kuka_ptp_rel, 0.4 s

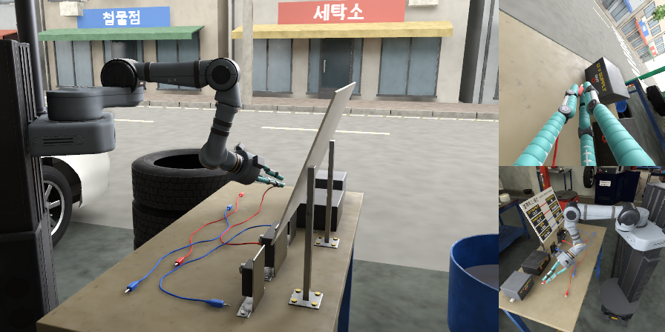R joints -32 55 81 116 -13 -92 106, 678 86 69, 84 34 -43, 40 16 90, 14. Torso joints 860. Base. Camera 154 -1252 461, 29 93 -23, 95 -30 1

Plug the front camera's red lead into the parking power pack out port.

PTP_REL {A1 -11.45, A2 11.89, A3 0.06, A4 7.05, A5 20.03, A6 -12.43, A7 6.05}
GRIP(0.3)
